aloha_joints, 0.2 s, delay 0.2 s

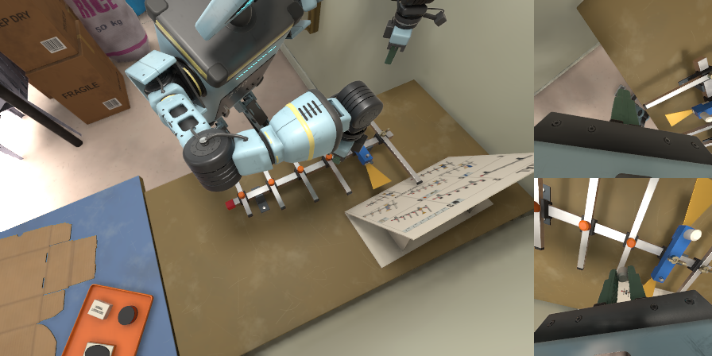R joints 136 18 -95 87 -75 90 60, 526 -49 176, 0 0 -100, -15 99 0, 18. L joints 141 67 -94 115 -77 100 69, 440 339 192, 0 0 -100, 34 -94 -1, 0. Torso joints 358. Base. Camera 643 -396 779, -34 25 -91, 73 68 -9
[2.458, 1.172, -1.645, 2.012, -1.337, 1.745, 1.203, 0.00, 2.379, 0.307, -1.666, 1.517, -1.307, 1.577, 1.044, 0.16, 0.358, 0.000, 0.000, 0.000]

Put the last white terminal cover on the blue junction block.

[2.459, 1.172, -1.645, 2.014, -1.336, 1.745, 1.205, 0.00, 2.342, 0.044, -1.667, 1.136, -1.318, 1.596, 0.963, 0.00, 0.358, 0.000, 0.000, 0.000]
